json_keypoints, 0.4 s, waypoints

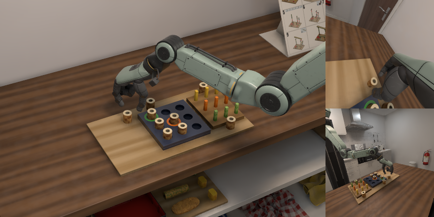R 670 352 81, -1 -1 -100, 78 63 -1, 27, tips 19 24 149, 19 88 150, 8 52 85, -13 49 78. Camera -551 975 1174, 66 -41 -63, -50 -87 3
{"arm": {"points": [671.2, 352.8, 201.3, 652.3, 337.5, 81.5, 688.6, 366.7, 81.1], "thumb": [19.0, 24.3, 148.6], "index": [19.2, 87.6, 150.3], "middle": [8.4, 52.3, 85.2], "ring": [-13.3, 48.6, 78.4]}}

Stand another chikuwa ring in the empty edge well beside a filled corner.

{"arm": {"points": [674.0, 360.2, 191.8, 655.8, 345.5, 71.8, 692.1, 374.7, 71.8], "thumb": [19.1, 24.3, 148.7], "index": [19.0, 87.4, 150.2], "middle": [7.4, 52.2, 89.9], "ring": [-13.3, 48.5, 79.0]}}
